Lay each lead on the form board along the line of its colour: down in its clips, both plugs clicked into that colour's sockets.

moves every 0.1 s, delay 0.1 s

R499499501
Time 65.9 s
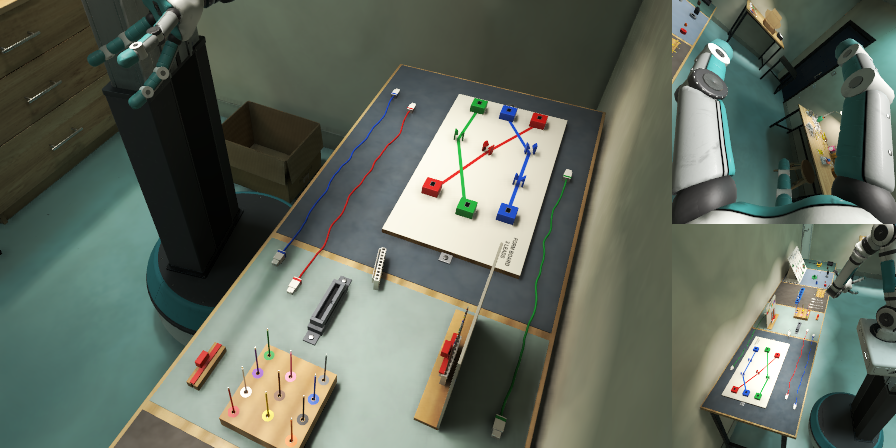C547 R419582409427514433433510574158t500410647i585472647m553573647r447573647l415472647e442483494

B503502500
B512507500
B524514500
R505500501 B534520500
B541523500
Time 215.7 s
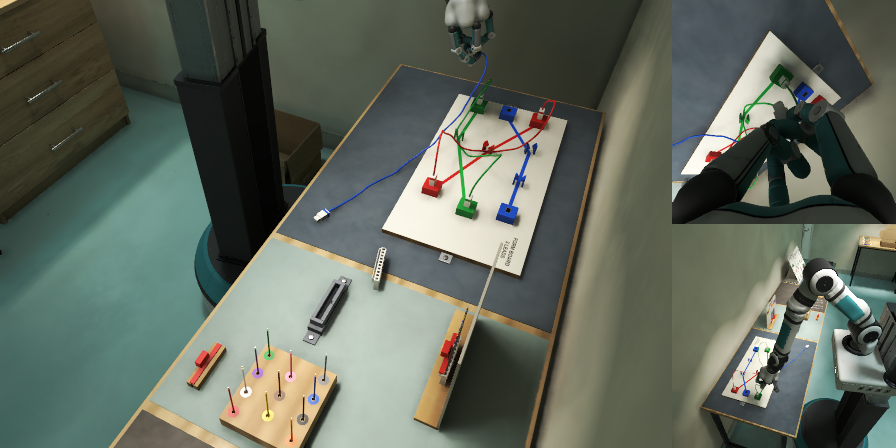C547 R579660535532594487572467440019t500529598i513500644m506490616r495489615l487500644e524504541

R540515484483488488500
R542516484485488486500
R535521486491490487500
R525527489495493490500
R513530494498496494500
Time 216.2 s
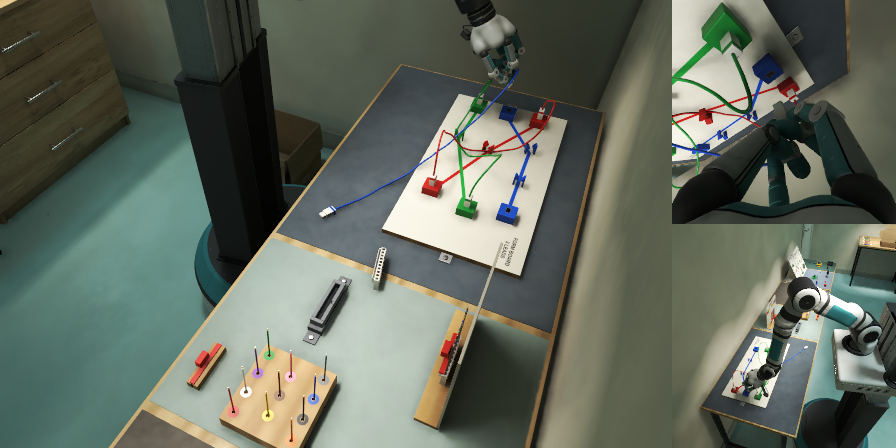C547 R600669527555580474572440466019t500529598i513500644m506490616r495489615l487500644e536520542

R504529497
R499518499
R498506499
hold
hold
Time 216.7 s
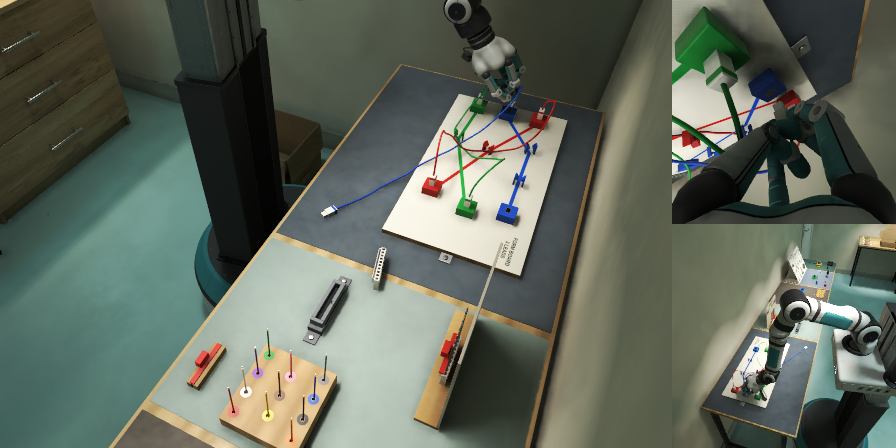C547 R603679526558577474571437468019t500529598i513500644m506490616r495489615l487500644e543532541

hold
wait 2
R498504500499500501500
R497509501498501502500
R497509501
R498506500
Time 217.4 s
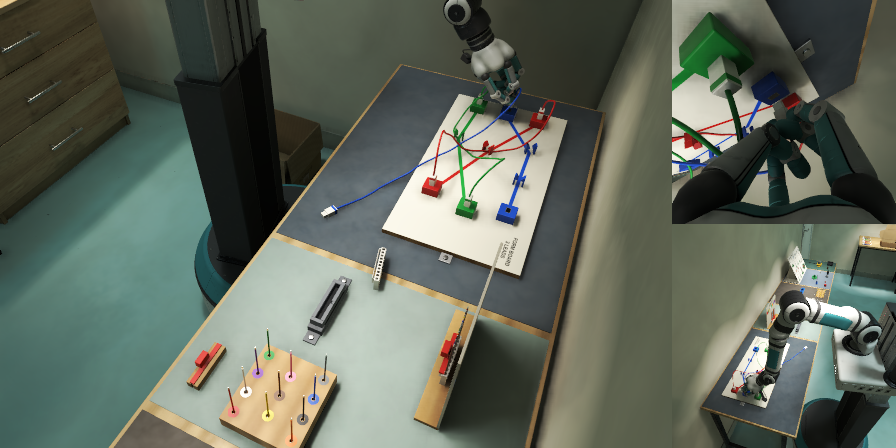C547 R602682526557578473571437468019t500529598i513500644m506490616r495489615l487500644e544533542

R499504499
R499504499
R499502499
R500501498
R501501497
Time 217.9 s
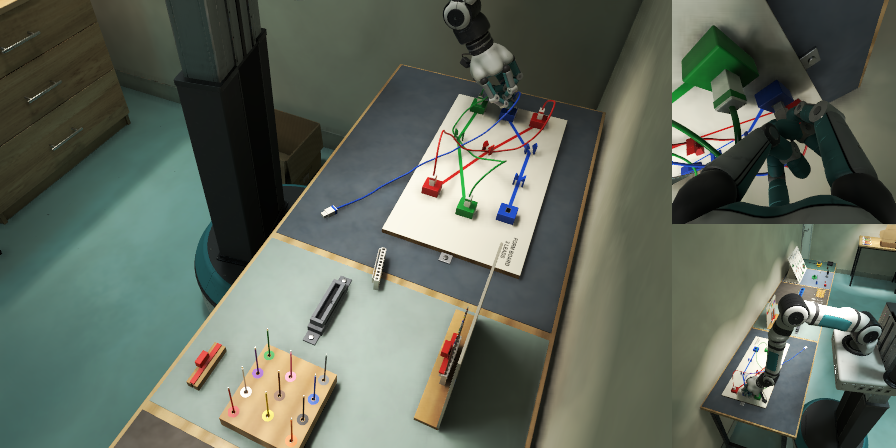C547 R602684526556578473572438468019t500529598i513501644m506490616r495489615l487501644e545536542

hold
R498503499
R496505501
R495506502
R495507501
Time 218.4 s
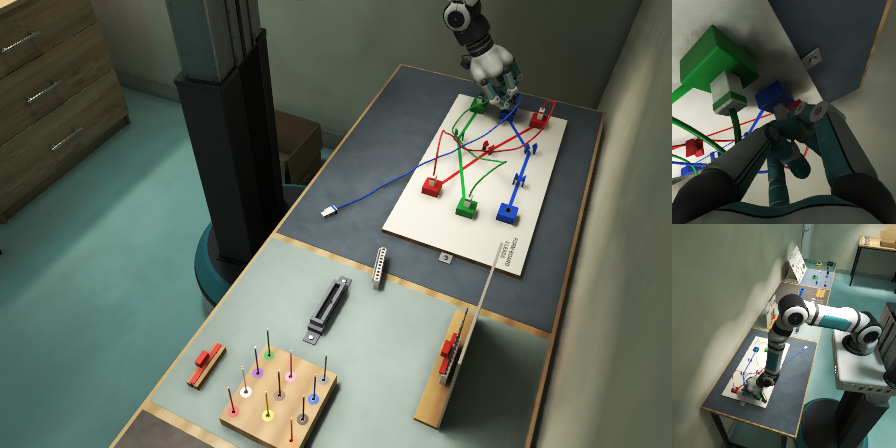C547 R602685526556578473571438468020t500529598i513502643m506490616r495489615l487502643e545537542

R496508501
R497508501
R497508500
R498506500
R499502499
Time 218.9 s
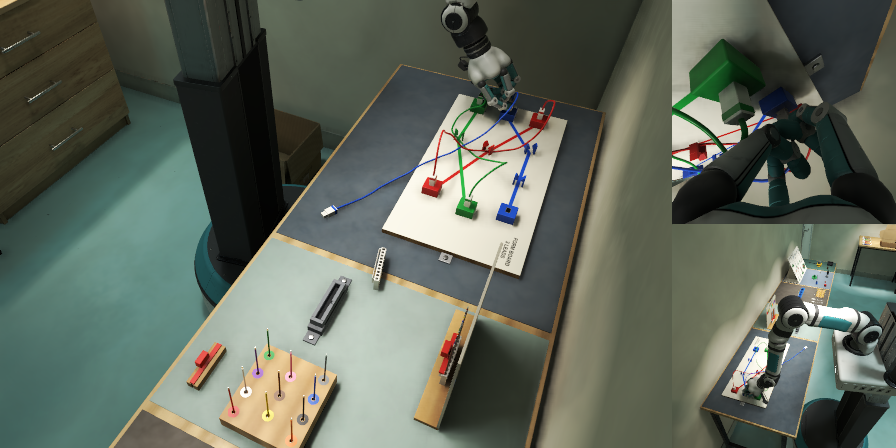C547 R601686526556578473572438468020t500529598i513505642m506490616r495489615l487505642e545538542

R500499499
hold
hold
hold
Ri510497500l490497500
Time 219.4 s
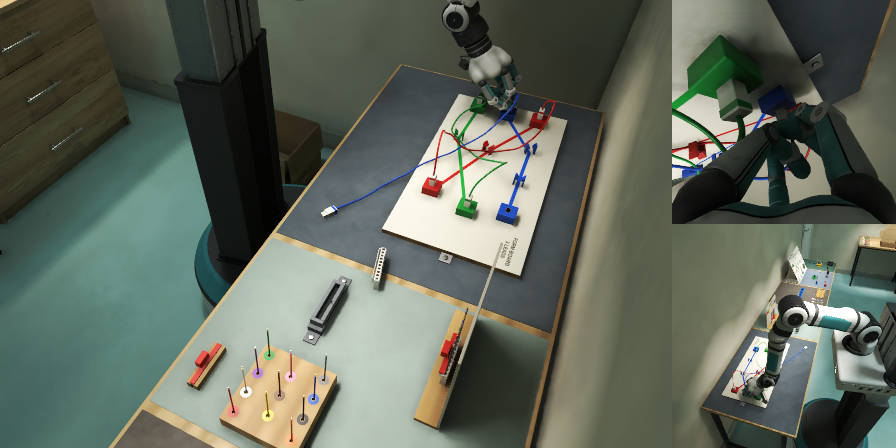C547 R601686526556578473572438468020t500529598i513503643m506490616r495489615l487503643e545537542

hold
Ri510497499l490497499
Ri510495499l490495499
Ri504494502l496494502
Ri500495504l500495504
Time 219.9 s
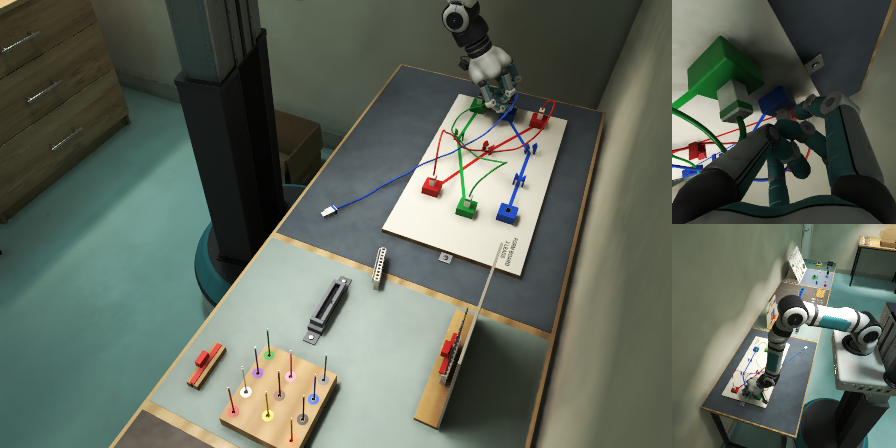C547 R601686526556579473572438468020t500529598i525497642m506490616r495489615l475497642e545537542

Ri496497503l504497503
Ri496498502l504498502
Ri497499501l503499501
Ri499499501l501499501
hold
Ri500500501
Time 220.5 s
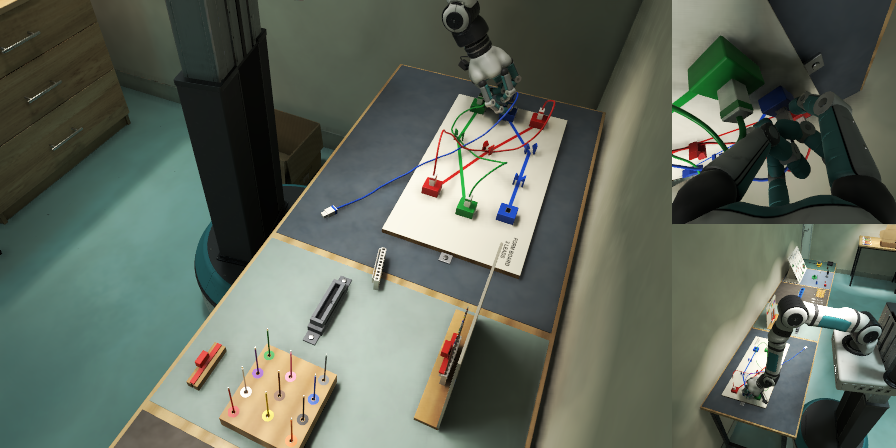C547 R601686526556579473572438468019t500529598i522493646m506490616r495489615l478493646e545537542

hold
R499499500
R499496499
R500492499
R501490499
R501489499
R501489498500500499500
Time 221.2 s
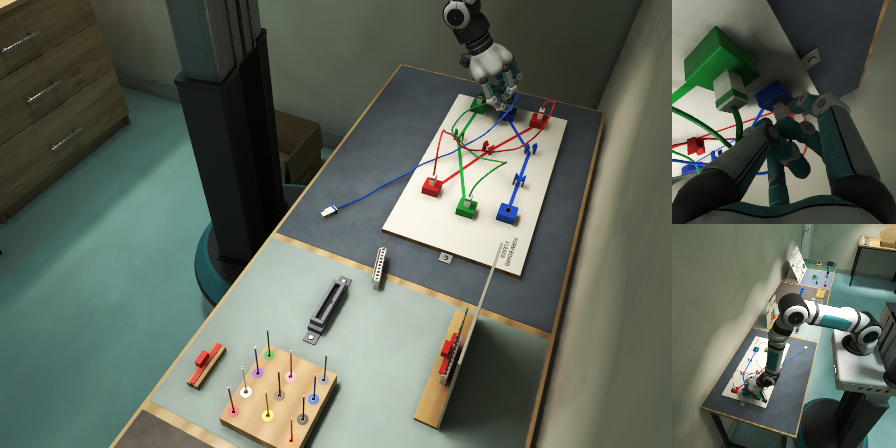C547 R602683526556578473572438468019t500529598i522493647m506490616r495489615l478493646e544535542

R501490498
R500493499
hold
hold
hold
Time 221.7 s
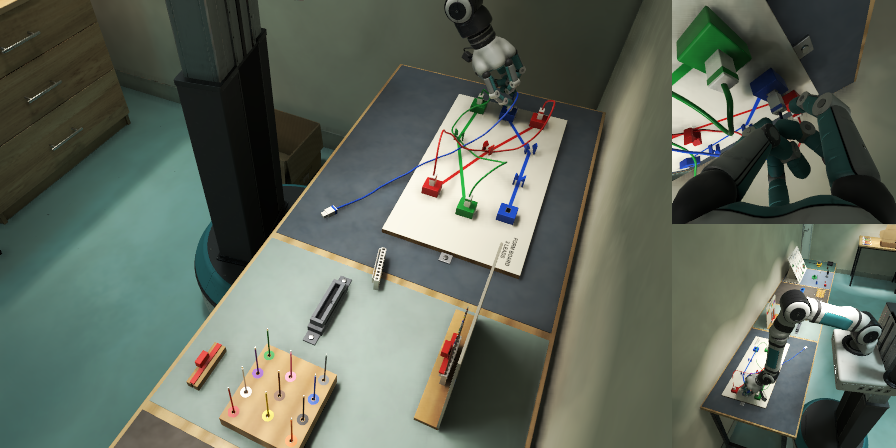C547 R603680526557578473571437469019t500529598i522493647m506490616r495489615l478493646e543532542

Ri488504498l511503499
Ri486504496l513504497
Ri485505495l514505496
Ri484505493l515505494
Ri488504494l513504494
hold
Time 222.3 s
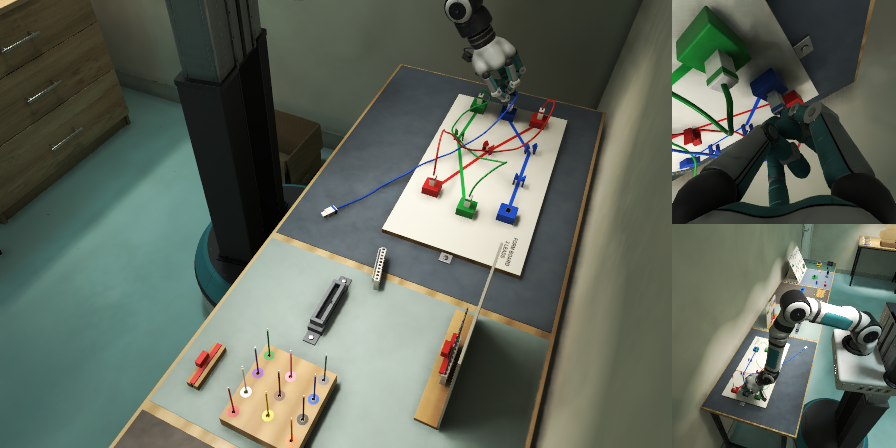C547 R603680526557578473571437468019t500529598i507498644m506490616r495489615l491498644e543532542

hold
hold
hold
R498501499
R497503499
R497505500
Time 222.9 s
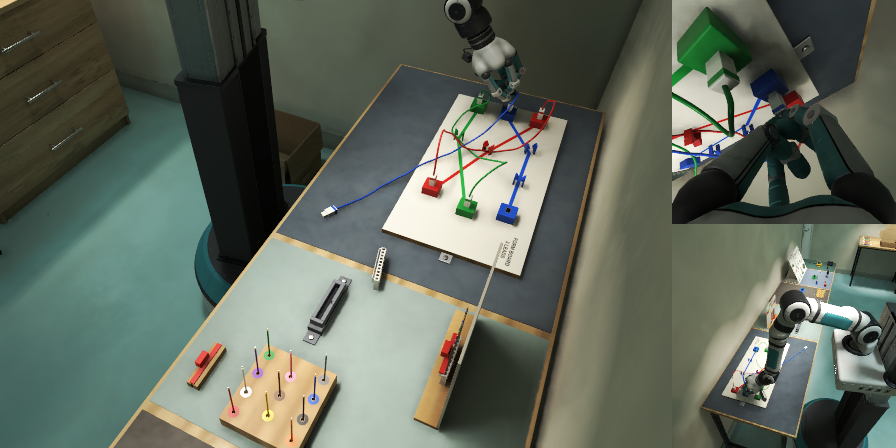C547 R602680525557578473571437469019t500529598i507500644m506490616r495489615l492500644e543533542

R497508500l510501494
R497509500500499500500l517500489
R496510500i489498494l516499490
R495511501i481496489
R494511501i479492488
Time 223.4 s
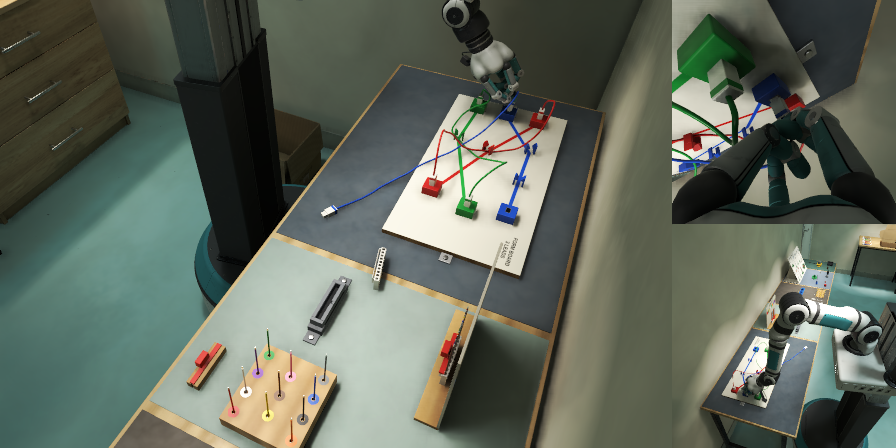C547 R602682526558577473570436469019t500529598i507504642m506490616r496489615l494504642e544535542

R496511501i479491487
R498510501i478492487
R497511500
R497512499
R496512499
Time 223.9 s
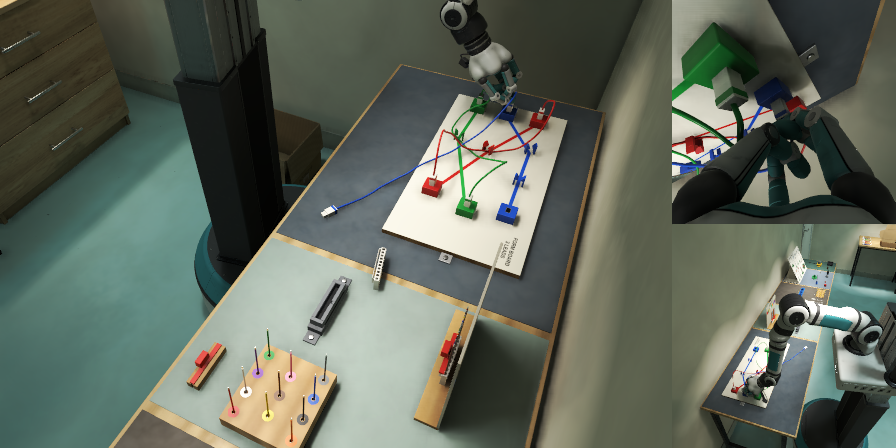C547 R602683526559576472570435469019t500529598i506504641m506490616r495489615l494504641e545536542

R496512500i490496496
R496512501i483493492
Ri480491490
Rr514497485
Rm485498485
R497510500i479491488
R498503499
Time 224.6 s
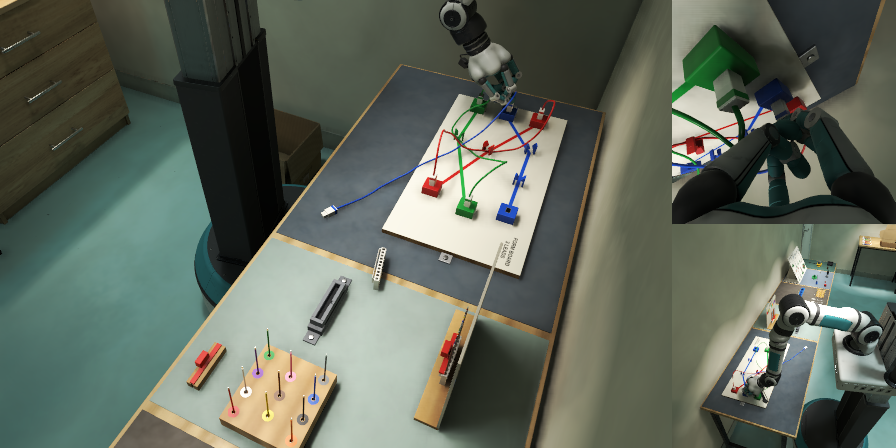C547 R602683526559576472570435469019t500529598i505505641m506490616r495489615l493505641e545536542

R499495499
R499495499i490496495
Ri486498491m485498485
Ri490500494r515498485
Ri491501494
Ri492501495
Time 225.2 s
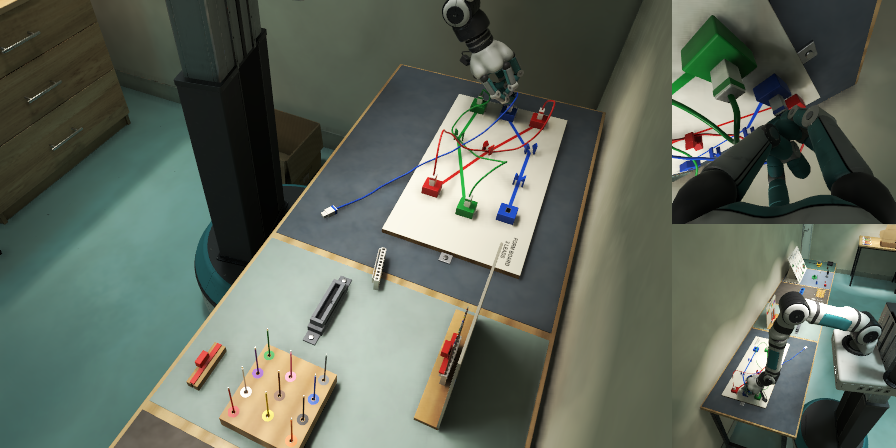C547 R602682526557577473571437469019t500529598i506500643m506490616r495489615l494500643e544534542

hold
R499499499i500498501l506499497
Ri511494502l489494502
R499499500
Ri512495502l488495502
Ri513493503l486494504
Ri515493504l492497502
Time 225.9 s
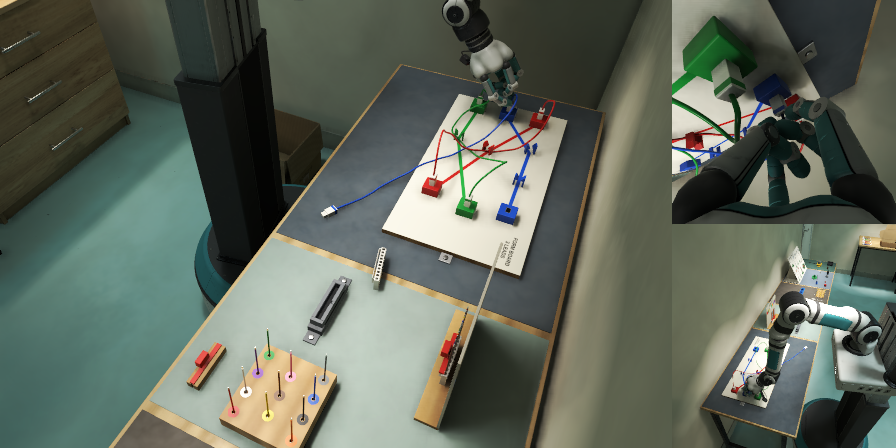C547 R602682526557578473571437469019t500529598i516495645m506490616r495489615l483495645e544534542

Ri506497502l497499501
Ri500501500
Ri496502499
Rl501501500
Ri498501500
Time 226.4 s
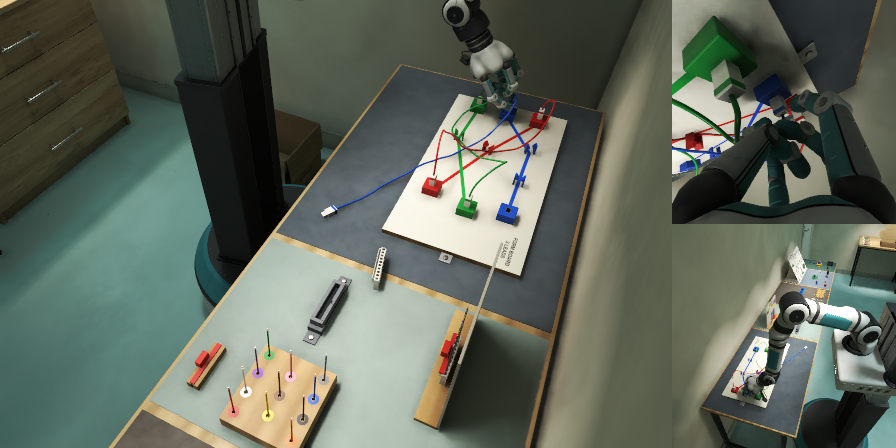C547 R602682526557578473571437469019t500529598i522493646m506490616r495489615l478493647e544534542

hold
hold
R491488502
R483476503501500501500
R476471496503498503500
R471471486506495505500
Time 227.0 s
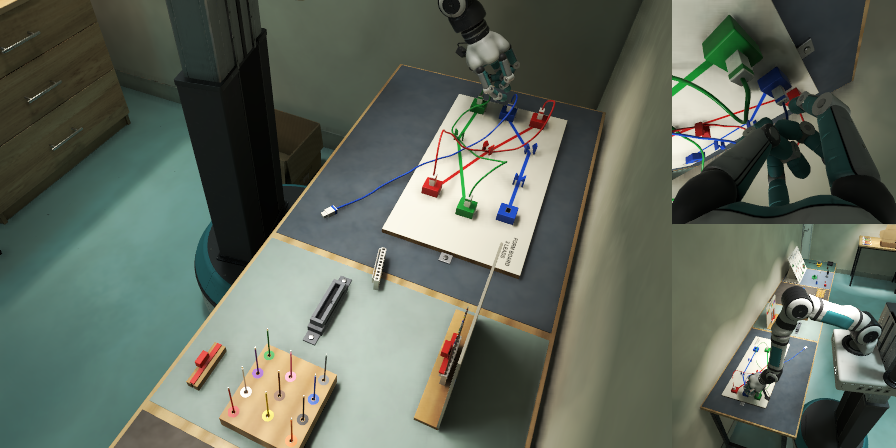C547 R596674526556579475573439469019t500529598i521493647m506490616r495489615l478493647e539525541

R467473477508494508500
R464477471508493510500
R461482468505493511500
R460487468502493512500
R461492468500493513500
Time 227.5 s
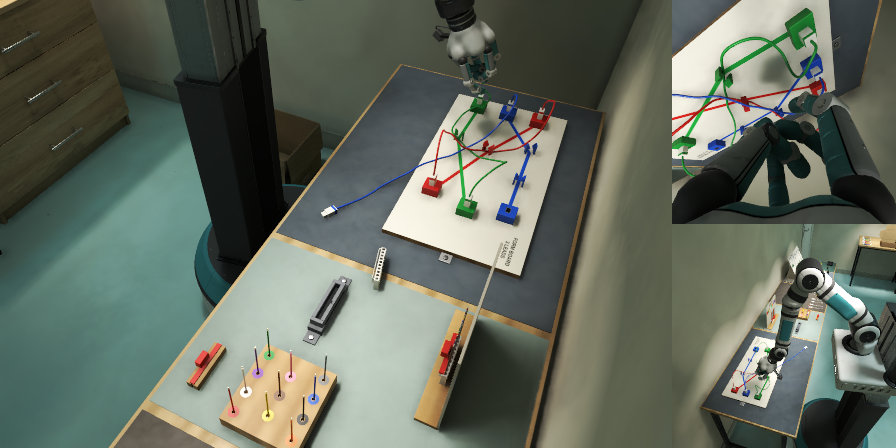C547 R576663511542590490586457474019t500529598i521493647m506490616r495489615l478493647e525508524

R460497467498492514500
R460499467497491515500
R460499468497491515500
R461499468498492514500
R462499467499492514500
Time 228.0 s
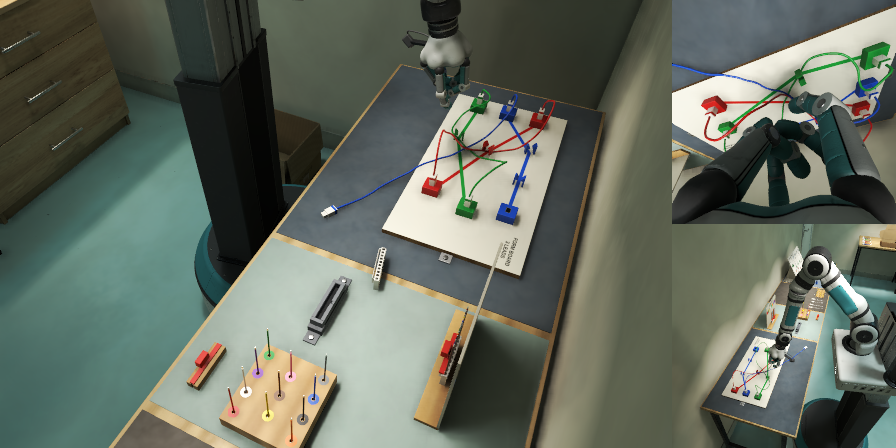C547 R556662496521597491597478488019t500529598i521493647m506490616r495489615l478493647e518504514

R462499467501492514500
R462499466502493514500
R461501467502492514500
R460504467502491515500
R460507469501490517500
